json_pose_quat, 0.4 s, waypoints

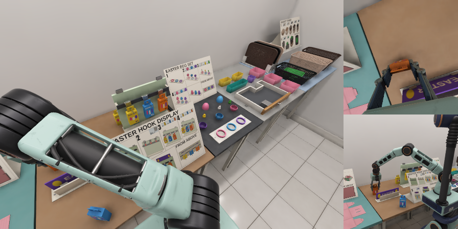R 573 377 76, 24 -2 -97, -9 -100 0, 54. Base. Camera -12 90 695, 60 -40 -70, -55 -83 0
{"arm": {"position": [0.573, 0.377, 0.076], "rotation": [0.005, 0.992, -0.046, 0.120], "gripper": 0.054}, "base": [0.000, 0.000, 0.000]}

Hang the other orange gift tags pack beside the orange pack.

{"arm": {"position": [0.564, 0.280, 0.181], "rotation": [0.005, 0.992, -0.036, 0.120], "gripper": 0.049}}
